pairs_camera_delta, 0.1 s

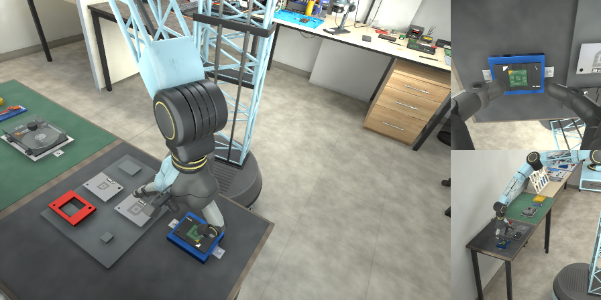R -79 148 573, -10 73 67, -79 -48 39, 57, tips 0 -41 164, 30 124 157, 0 39 166, -30 123 158. Camera 572, 11 -75 -65

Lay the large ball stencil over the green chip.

position x=-24 y=-15 z=+2 rotation rx=-1.5 ry=+10.9 rz=+9.6 grip=+1 thumb thumb_x=+0 thumb_y=+0 thumb_z=-1 index index_x=+0 index_y=+0 index_z=+0 middle middle_x=+0 middle_y=+0 middle_z=+0 ring ring_x=+0 ring_y=+2 ring_z=-2
